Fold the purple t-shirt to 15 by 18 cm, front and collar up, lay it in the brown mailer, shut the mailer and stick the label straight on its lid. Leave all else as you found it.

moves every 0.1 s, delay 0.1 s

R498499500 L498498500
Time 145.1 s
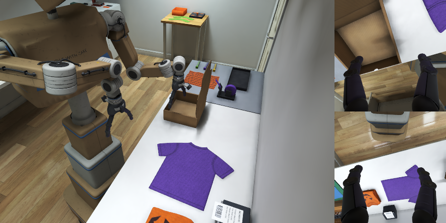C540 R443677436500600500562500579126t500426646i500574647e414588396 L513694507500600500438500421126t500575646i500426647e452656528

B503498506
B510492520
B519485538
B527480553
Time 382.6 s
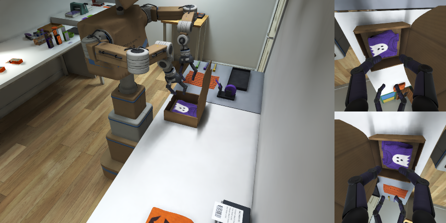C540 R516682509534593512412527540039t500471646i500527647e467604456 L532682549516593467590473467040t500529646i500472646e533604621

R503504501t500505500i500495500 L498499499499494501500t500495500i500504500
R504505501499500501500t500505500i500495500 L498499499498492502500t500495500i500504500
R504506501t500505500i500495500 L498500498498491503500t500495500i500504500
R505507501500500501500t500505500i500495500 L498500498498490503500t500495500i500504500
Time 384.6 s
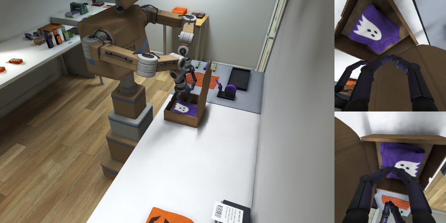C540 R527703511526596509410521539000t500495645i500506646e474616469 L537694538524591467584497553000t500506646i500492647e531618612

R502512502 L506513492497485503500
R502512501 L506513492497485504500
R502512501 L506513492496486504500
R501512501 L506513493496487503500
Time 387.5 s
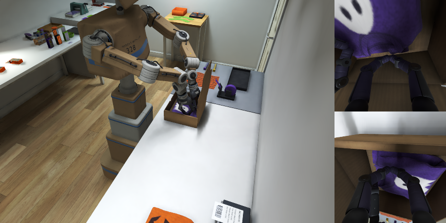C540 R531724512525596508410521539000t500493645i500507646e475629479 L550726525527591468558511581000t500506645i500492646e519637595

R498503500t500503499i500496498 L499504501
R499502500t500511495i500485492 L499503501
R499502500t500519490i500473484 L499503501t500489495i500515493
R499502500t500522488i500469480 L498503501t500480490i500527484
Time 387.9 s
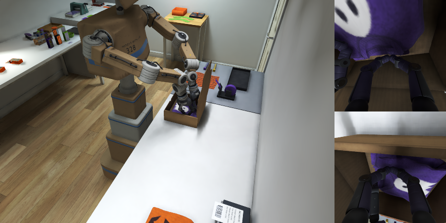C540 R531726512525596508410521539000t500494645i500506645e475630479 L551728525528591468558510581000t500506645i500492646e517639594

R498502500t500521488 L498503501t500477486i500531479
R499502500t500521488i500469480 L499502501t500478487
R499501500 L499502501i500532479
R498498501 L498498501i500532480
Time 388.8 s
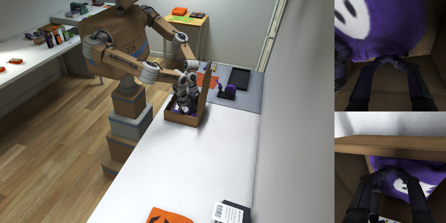C540 R531727512525596508410521539000t500496645i500506645e474631480 L551730524528591468558510581000t500503645i500493646e517639594

R499499500
hold
R499500500
R499501500
L499500501
hold
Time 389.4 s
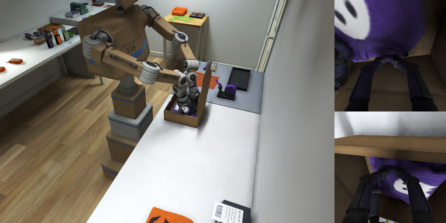C540 R531728512525596508410521539000t500496645i500506645e474631480 L551730525528591468558510581000t500502645i500493646e517639594

R498499501
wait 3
R498499499
hold
R498499498
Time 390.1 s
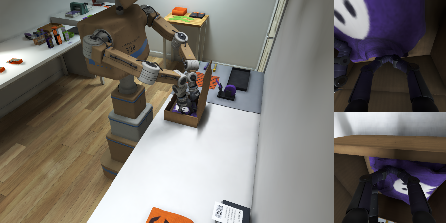C540 R531728512525596508410521539000t500495645i500506645e474632480 L551730525528591468558511581000t500502645i500493646e517639594

R497499497
R497499497
R497499497
R497499497
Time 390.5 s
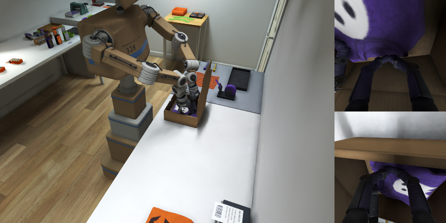C540 R530728511526596508410521539000t500496645i500506645e474632479 L551730525528591468558511581000t500502645i500493646e517639594

R496499497
R496499497
R496499496
R497499496
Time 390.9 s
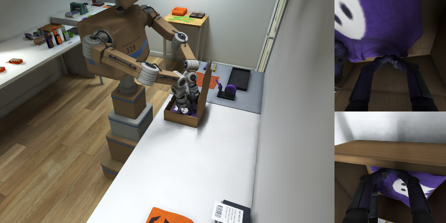C540 R529728510526596508410521539000t500495645i500505645e473632477 L551730525528591468558511581000t500502645i500493646e517639594

R497499497
R497500498
R497500498
R497499498
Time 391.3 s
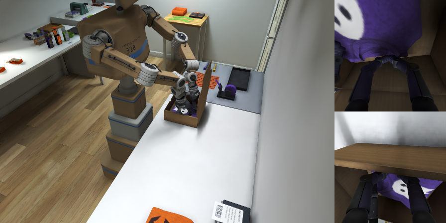C540 R528728509526596508410521539000t500495645i500506645e473632476 L551730524528591468558511581000t500502645i500493646e517639594

R498499498
hold
hold
hold
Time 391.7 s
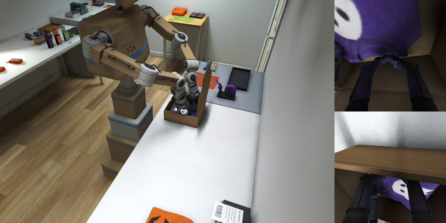C540 R528728508525596508410521539000t500495645i500505645e473632475 L551730524528591468558511581000t500502645i500492646e517639594

hold
L498490502500499501500
L497482503
L497480503501502500500
L497485504502506499500
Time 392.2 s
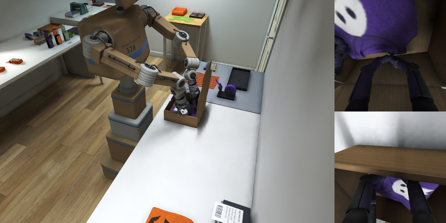C540 R528728508525596508410521539000t500495645i500505645e473632475 L550726525527591468558511581000t500502645i500493646e518638595

L496489504503509499500
L496492504504511498500
L497492505505513498500t500479487
L497492506505514498500
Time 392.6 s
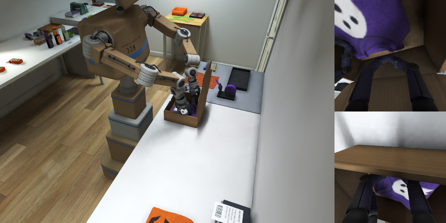C540 R528728508525596508410521539000t500495645i500505645e473632475 L549722526525592469568506573000t500502645i500493646e521634597

L497492506505515498500t500482489i500529482
L496493507505515497500t500489493i500521489
L496494507505516497500t500496497i500511495
L497495507505516497500t500501499i500503499
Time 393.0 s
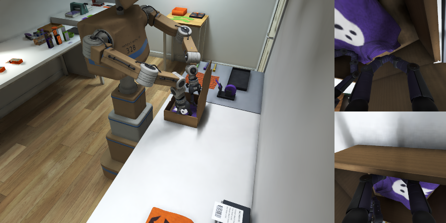C540 R528728508525596508410521539000t500495645i500505645e473632475 L548719529522593471583498556000t500503645i500493646e523631598

L497496508505516498500i500502499
L496497508505517498500t500500499
L496498508505517498500t500499499
L496498507505517498500
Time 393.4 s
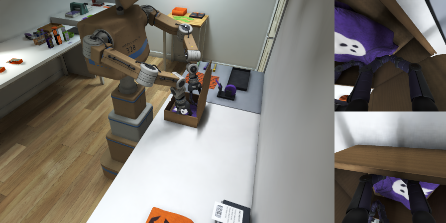C540 R528728508525596508410521539000t500495645i500505645e473632475 L547719532518595473594492534000t500506645i500492646e524628599

L496499508505517498500t500498499
L495500507504517499500
L496500508503516499500
L496501508503516499500
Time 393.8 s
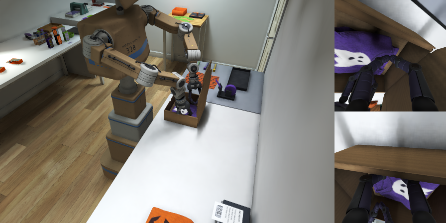C540 R528728508525596508410521539000t500495645i500505645e473632475 L545719535514596475599488510000t500506645i500492646e525626599

L496502508504515499500
L496502507504515499500
L496502506503514499500
L496502506503513499500
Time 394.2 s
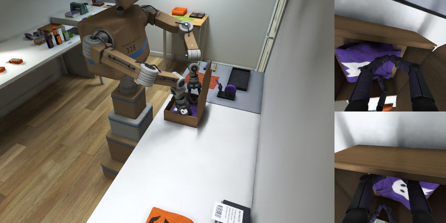C540 R528728508525596508410521539000t500495645i500505645e473632475 L544720538510597477598487487000t500506645i500492646e526624600

L496503506503512499500e498496495
L496503505502511499500
L496503505502510499500
L497502505502509500500t500497499i500503498
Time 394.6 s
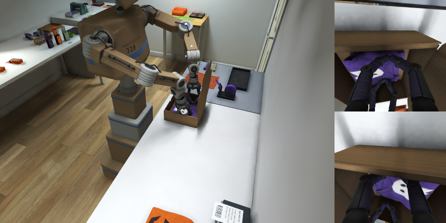C540 R528728508525596508410521539000t500495645i500505645e473632475 L543722540508597479594486470000t500506645i500492646e526623599

hold
Li500503499
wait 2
L499500501
L499501501
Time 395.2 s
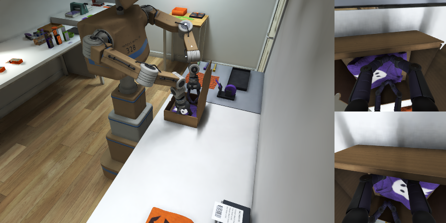C540 R528728508525596508410521539000t500495645i500505645e473632475 L543723541506598480592487464000t500506645i500492646e525623599

L498502501
L498502501
L499503501500500499500
L499504500
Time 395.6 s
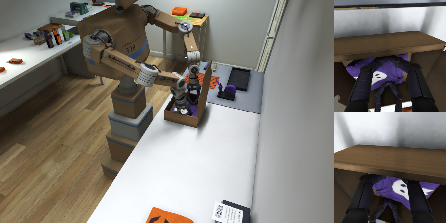C540 R528728508525596508410521539000t500495645i500505645e473632475 L543724541506598480592487464000t500506645i500492646e525624598

L499504500
L499504501t500497499i500504498
L499504501500501500500t500489495i500516492
L499504501t500481490i500527484
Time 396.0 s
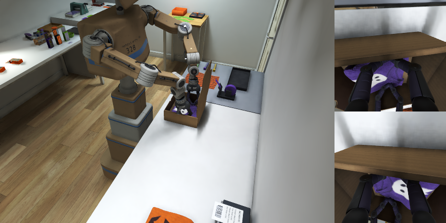C540 R528728508525596508410521539000t500495645i500505645e473632475 L543727541507598480592486464000t500505645i500492646e524625598

L499504500t500477487i500532479
L498504500i500532480
L498504501500500499500t500479488
L499503501t500479488i500533480
